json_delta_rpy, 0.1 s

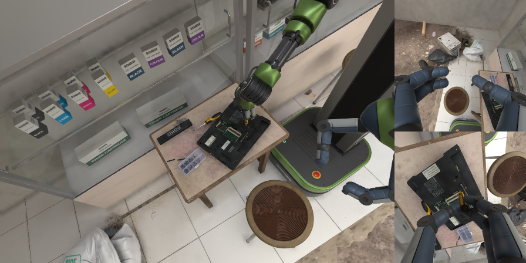R 434 -177 812, 1 6 -100, 12 99 6, 0, tips 0 -7 144, 12 13 146, -12 5 146. L 558 202 1234, 76 0 -64, 1 -100 1, 38, tips 0 28 129, 12 -27 130, -12 -27 130. Camera 734 207 1608, -10 -48 -87, -84 51 -18

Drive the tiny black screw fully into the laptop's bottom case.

{"right": {"position": {"x": -1.0, "y": 0.5, "z": 0.0}, "rotation": {"roll": 0.0, "pitch": 0.1, "yaw": -11.9}}}
